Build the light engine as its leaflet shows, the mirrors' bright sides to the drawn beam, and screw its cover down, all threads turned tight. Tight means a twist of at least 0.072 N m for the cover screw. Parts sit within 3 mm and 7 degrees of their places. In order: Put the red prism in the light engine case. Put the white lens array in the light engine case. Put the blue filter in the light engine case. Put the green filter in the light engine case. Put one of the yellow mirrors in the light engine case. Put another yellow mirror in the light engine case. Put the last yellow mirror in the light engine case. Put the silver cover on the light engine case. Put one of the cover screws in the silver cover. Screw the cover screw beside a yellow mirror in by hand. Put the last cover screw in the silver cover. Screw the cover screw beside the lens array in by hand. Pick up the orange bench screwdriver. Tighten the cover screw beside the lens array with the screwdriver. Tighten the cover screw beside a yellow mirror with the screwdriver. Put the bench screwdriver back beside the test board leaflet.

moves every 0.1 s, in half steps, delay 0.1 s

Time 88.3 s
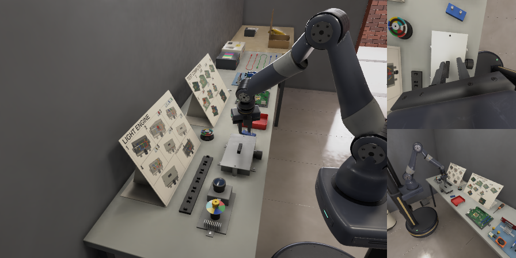C532 R554665507508597524597487519025e594548454

R548500595474430494500
R546504594475430497500
R545512591478432500500
R539528576482442501497
R527548552488460502500
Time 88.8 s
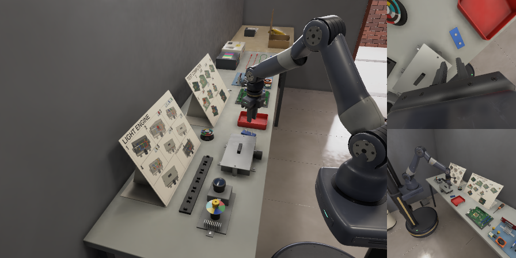C532 R565667530502600506570495571025e599555470

R512560529495478502500
R504562510
R500554500500498500500
R501540498
R501520498
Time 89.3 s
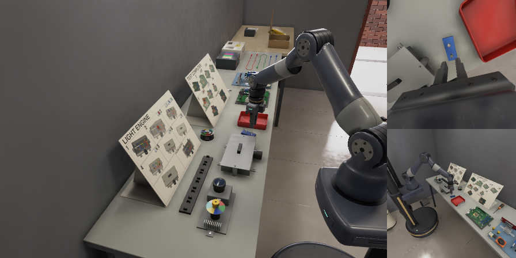C532 R569682538500600499555501584022e598567482

R501508498
R501500498
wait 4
R501498498
hold
hold
R499504497
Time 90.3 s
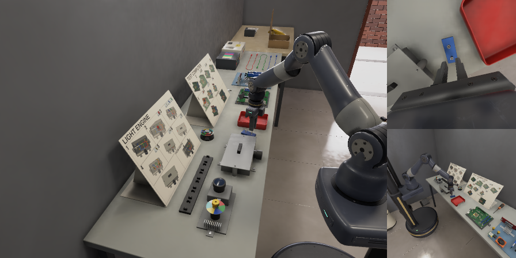C532 R569685538500600499555501584022e598569483

R498510499
R499518502503500499500
R499522502
R500518500
R500512500
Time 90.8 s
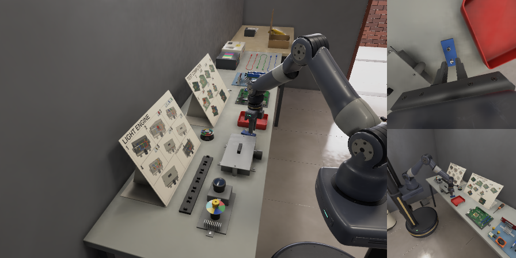C532 R568689539500600500555500584022e597571484

R500506500
R501502498
hold
R501498498500500500478
hold
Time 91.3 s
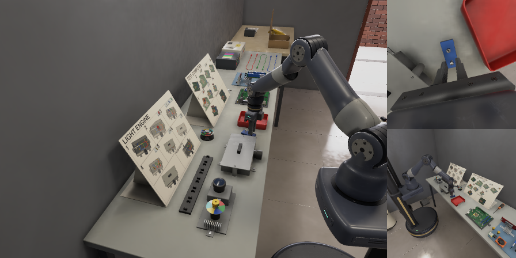C532 R568691539500600500555500584022e596572484

hold
hold
hold
hold
R501490498
R501476498
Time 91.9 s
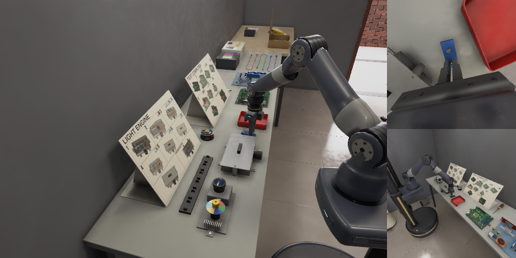C532 R568690539500600500555500584008e596572484

R501454498
R501436498
R501418498500496500500
R500412496500486500500
R494424489500462500500
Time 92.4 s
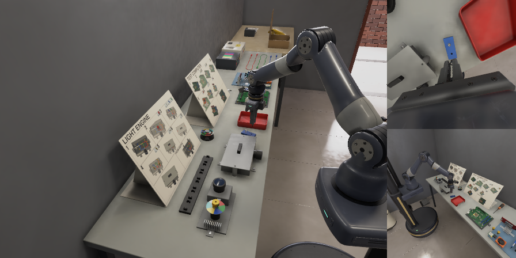C532 R568674539500600501553499585008e599564479

R488442482498440499500
R485462479498428499500
R487476480500426500500
R487486480500426500500
R487492480500426500500
